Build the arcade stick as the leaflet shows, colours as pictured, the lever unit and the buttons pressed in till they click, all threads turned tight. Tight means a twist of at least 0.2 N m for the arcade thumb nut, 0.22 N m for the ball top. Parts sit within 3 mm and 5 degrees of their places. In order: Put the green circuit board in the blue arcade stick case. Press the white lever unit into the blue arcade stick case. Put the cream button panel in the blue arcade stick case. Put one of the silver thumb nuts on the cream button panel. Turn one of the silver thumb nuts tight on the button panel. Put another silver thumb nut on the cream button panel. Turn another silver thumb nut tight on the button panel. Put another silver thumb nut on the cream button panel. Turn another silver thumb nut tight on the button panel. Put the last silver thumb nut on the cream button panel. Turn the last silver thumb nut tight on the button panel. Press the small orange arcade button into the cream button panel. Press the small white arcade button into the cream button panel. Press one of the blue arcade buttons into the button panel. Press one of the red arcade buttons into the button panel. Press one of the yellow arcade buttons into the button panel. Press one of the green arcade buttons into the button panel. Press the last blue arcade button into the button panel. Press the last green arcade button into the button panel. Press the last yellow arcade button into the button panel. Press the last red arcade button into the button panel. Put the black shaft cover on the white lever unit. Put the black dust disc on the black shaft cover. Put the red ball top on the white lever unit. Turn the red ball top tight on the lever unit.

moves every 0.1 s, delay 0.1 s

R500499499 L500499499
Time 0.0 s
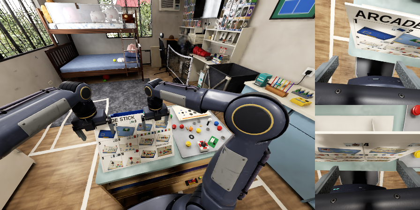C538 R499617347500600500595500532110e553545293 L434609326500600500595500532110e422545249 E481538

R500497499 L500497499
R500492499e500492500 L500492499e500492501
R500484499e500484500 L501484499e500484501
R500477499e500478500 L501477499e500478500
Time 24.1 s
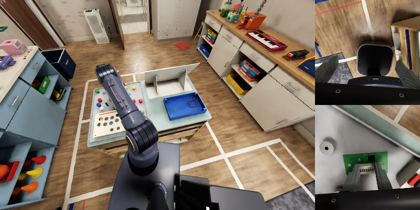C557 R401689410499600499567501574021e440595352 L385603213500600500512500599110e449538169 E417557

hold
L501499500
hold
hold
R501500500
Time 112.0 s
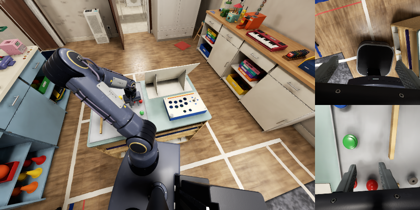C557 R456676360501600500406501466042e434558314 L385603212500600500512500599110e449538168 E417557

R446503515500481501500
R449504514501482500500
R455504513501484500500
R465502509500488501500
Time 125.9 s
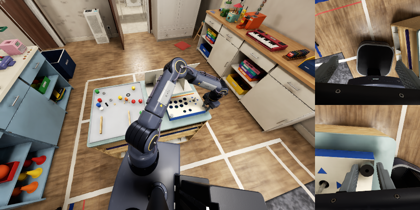C557 R593679356500600500548500412034e523587353 L385603212500600500512500599110e449538168 E417557

R500499499500442500500e504493494
R500499499500442500500
R500499500501443500500
R500499499501442500500e504493494
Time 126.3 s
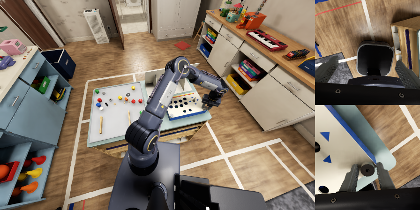C557 R593679356499600500597500475034e525584350 L385603212500600500512500599110e449538168 E417557

R500499499500442499500e500498499
R500499499500443499500e499499500
R500499499500444500500e499501501
R500499499500444500500
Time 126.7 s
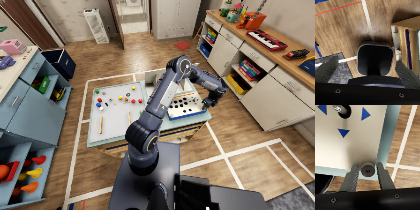C557 R593679356500600500584500555034e526582349 L385603212500600500512500599110e449538168 E417557

R500500499500447500466
R500499499500464500500
R500499499501484500500
hold
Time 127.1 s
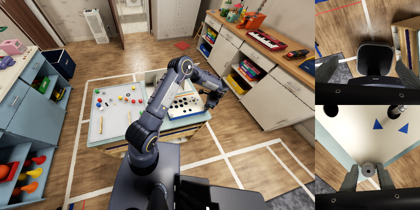C557 R593679356500600500529500596034e527580347 L385603212500600500512500599110e449538168 E417557

R500499499500500500500
hold
hold
hold
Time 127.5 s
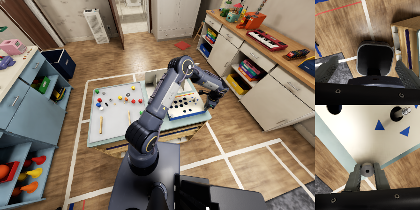C557 R593679356500600500526500597023e527580347 L385603212500600500512500599110e449538168 E417557

hold
R499499499500508500500
R499499499500518500500
R499499499500534500500
R499499499500547500500e494509509
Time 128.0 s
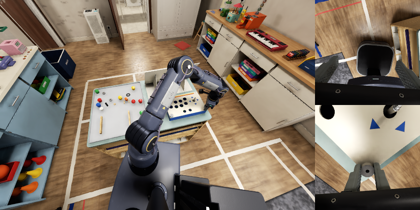C557 R593679356500600500542500591023e526580347 L385603212500600500512500599110e449538168 E417557

R499499499500555501500
R499499499500557501500
R499499499500556501500
R499499499500555501500
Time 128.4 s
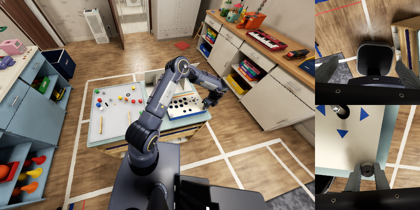C557 R593679356500600500594500535023e524584351 L385603212500600500512500599110e449538168 E417557

R499499499500555501500e495511508
R499499499500555501500
R499499499500556501500
R499499499500557501500
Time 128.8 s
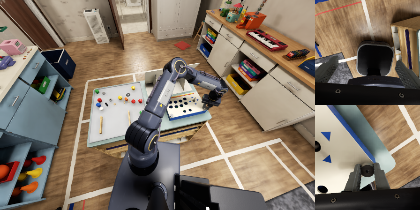C557 R593679356500600500591500458023e522588354 L385603212500600500512500599110e449538168 E417557

R499499499500555501500
R499499499500555501500e497511506
R499499499500556501500
R499499499500556501500
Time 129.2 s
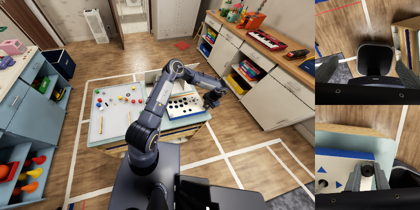C557 R593679356500600500533500406023e521591356 L385603212500600500512500599110e449538168 E417557

R499499499500556500500
R499499499500555500500
R499499499500556501500e497510504
R499499499500555501500
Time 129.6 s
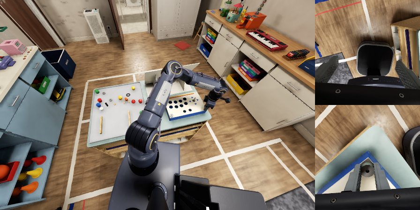C557 R593679356500600500455500411023e519594357 L385603212500600500512500599110e449538168 E417557

R499499499500555500500
R499499499500555500500
R499499499500555500500e498508503
R499499499500556500500
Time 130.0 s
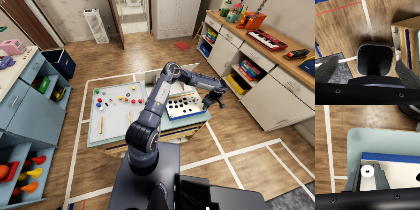C557 R593679356500600500405500470023e519598359 L385603212500600500512500599110e449538168 E417557

R499499499500556500500e499509503
R499499499500555500500
R499499499500555500500
R499499499500556500500e498506502
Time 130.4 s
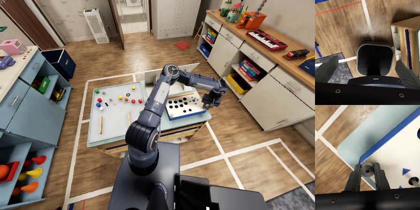C557 R593679356500600500412500547023e518601360 L385603212500600500512500599110e449538168 E417557

R499499499500556500500
R499499499500552500511e499507502
R499499499500535500500
R499499499500514500500
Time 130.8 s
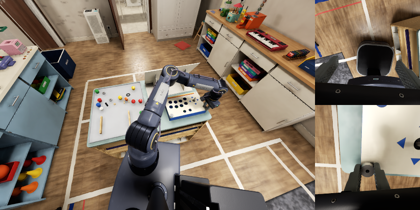C557 R593679356500600500468500595023e517603361 L385602212500600500512500599110e449538168 E417557

R499498499500504500500
hold
hold
hold
hold
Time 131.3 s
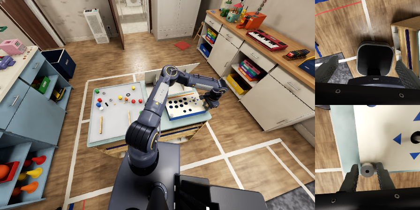C557 R593679356500600500475500597034e517604361 L385603212500600500512500599110e449538168 E417557

hold
R500500499500477500500
R500500499501454500500e502497499
R500499499501444500500
R500499499500444500500
